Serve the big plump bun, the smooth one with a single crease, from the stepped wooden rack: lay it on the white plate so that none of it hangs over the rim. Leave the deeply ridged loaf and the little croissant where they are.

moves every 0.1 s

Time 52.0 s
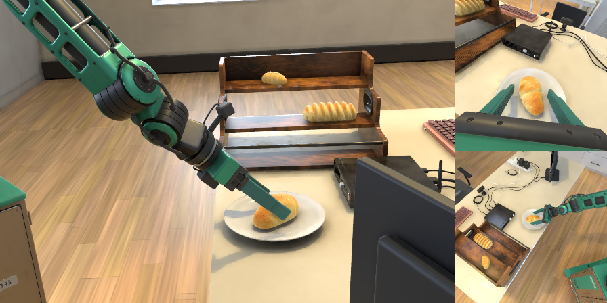C522 R515619469568571519531496405090e401491454

R483464494
R484462494
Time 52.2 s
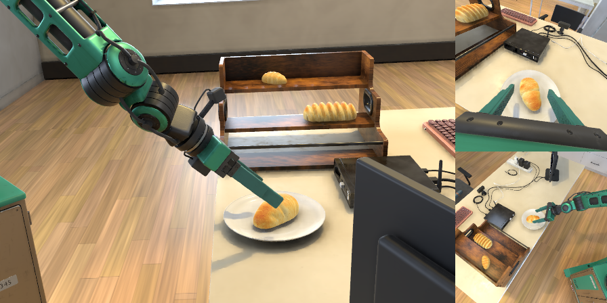C522 R512611468568571519531496405090e395485456

R486466495
R489473495e489489508
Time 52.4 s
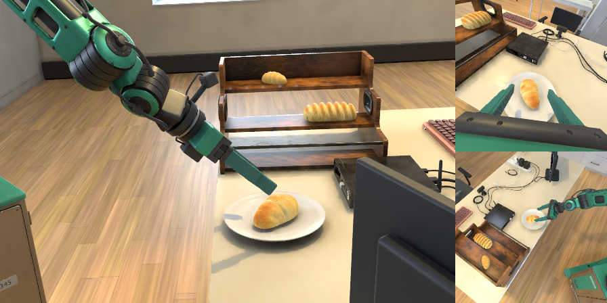C522 R509604467568571519531496405090e390481459

R493483497e496496504
R497492499
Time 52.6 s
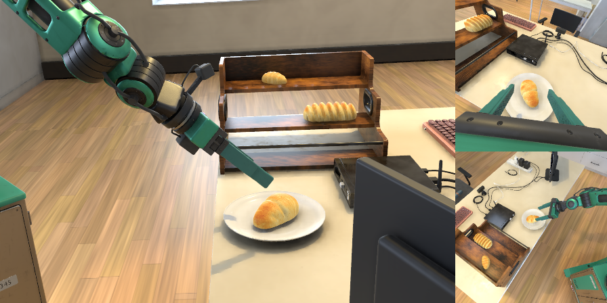C522 R508602467568571519531496405090e387478460

hold
hold
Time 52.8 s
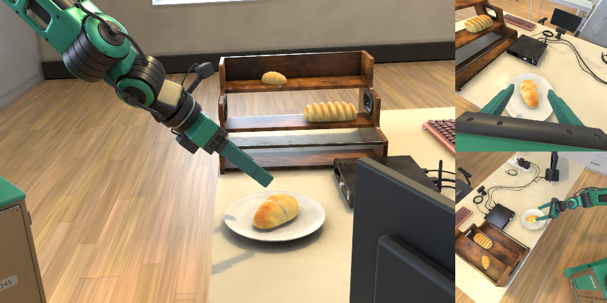C522 R508601467568571519531496405090e386478460

hold
hold
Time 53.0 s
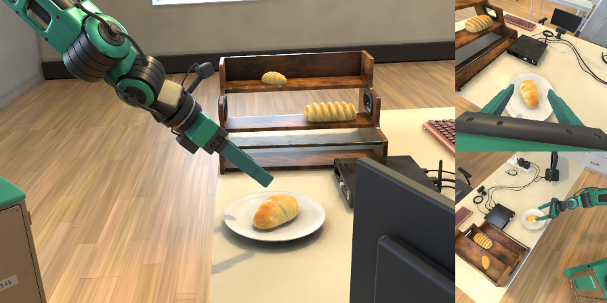C522 R508601467568571520531496405090e386478460

hold
hold
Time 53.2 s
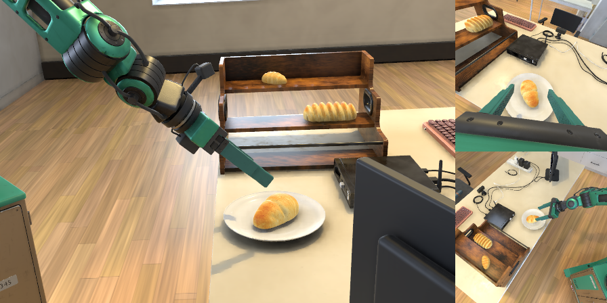C522 R508601467568571520531496405090e386478460

hold
hold
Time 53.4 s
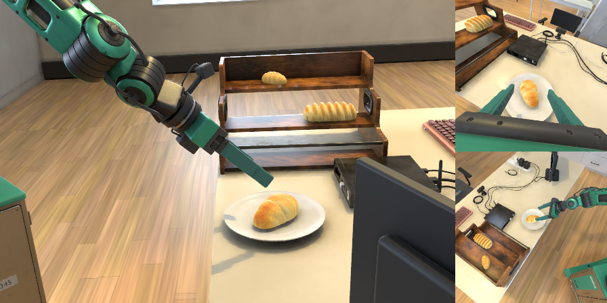C522 R508601467568571520531496405090e386478460

hold
hold
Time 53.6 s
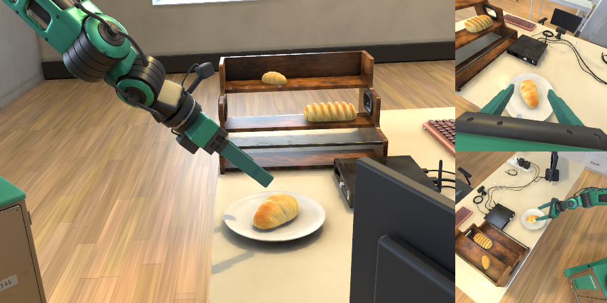C522 R508601467568571520531496405090e386478460

hold
hold
